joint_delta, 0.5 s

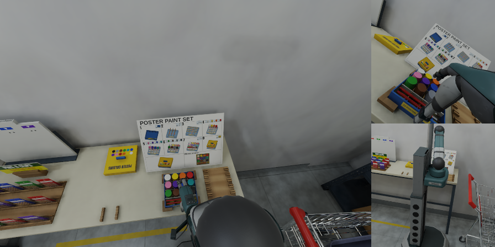R joints -101 41 142 -57 12, -49 430 76, -18 27 -94, -2 96 28, 96, tips 15 -11 123, 21 105 124, 4 106 126. Torso joints 729. Base. Head 83 52. Camera -51 248 825, 8 62 -78, 99 -12 0

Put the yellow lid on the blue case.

R570464436632421455t500527501i500474501m500475500 B500500500
